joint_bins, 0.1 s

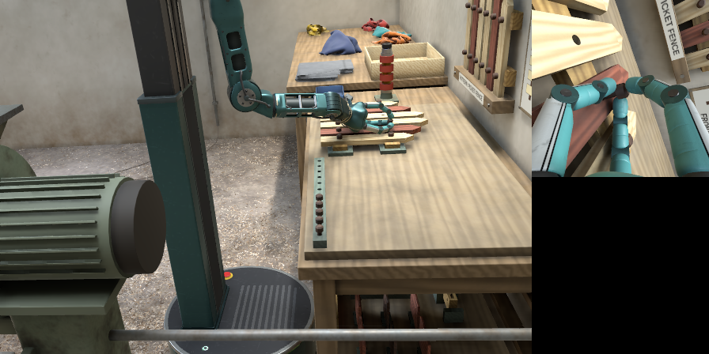R joints -17 -3 85 50 -46 9, 525 201 846, 91 29 -28, 40 -75 52, 15, tips 0 -15 153, 14 8 153, -14 8 152. Torso joints 726. Base. Camera 347 -1400 1401, -13 90 -42, 99 11 -9

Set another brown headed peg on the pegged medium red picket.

128 128 128 128 128 128 0 128 128 128 128 128 128 127 128 128 128 128 128 128
